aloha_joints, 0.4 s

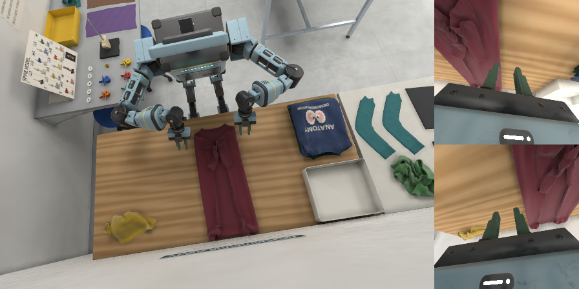R joints 107 36 -72 115 58 -100 78, 542 -157 153, 48 -8 -87, 13 99 -1, 30. L joints 108 47 -71 119 66 -91 60, 525 187 153, 43 -7 -90, 14 99 0, 32. Torso joints 392. Base. Camera 955 58 1270, -33 -3 -94, 17 98 -9
[1.876, 0.813, -1.235, 2.085, 1.159, -1.589, 1.053, 0.29, 1.875, 0.634, -1.257, 2.011, 1.006, -1.753, 1.367, 0.27, 0.392, 0.000, 0.000, 0.000]

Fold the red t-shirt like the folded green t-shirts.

[1.877, 0.807, -1.237, 2.076, 1.158, -1.589, 1.050, 0.29, 1.873, 0.637, -1.257, 2.004, 1.006, -1.748, 1.360, 0.27, 0.392, -0.030, 0.025, -0.020]
